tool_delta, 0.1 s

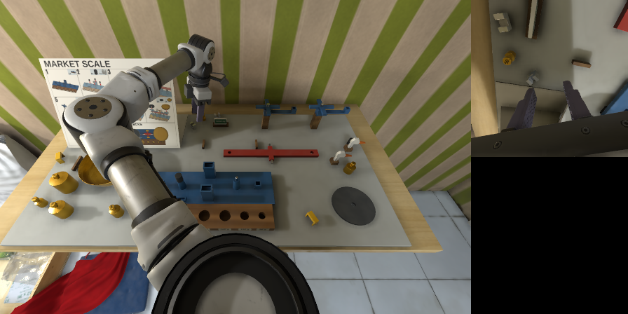R -140 481 573, -19 98 -10, 44 -1 -90, 42. Base. Head 0 52. Camera 586, 0 79 61, 100 0 0

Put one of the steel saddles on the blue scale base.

R506470511494497472500 E500500
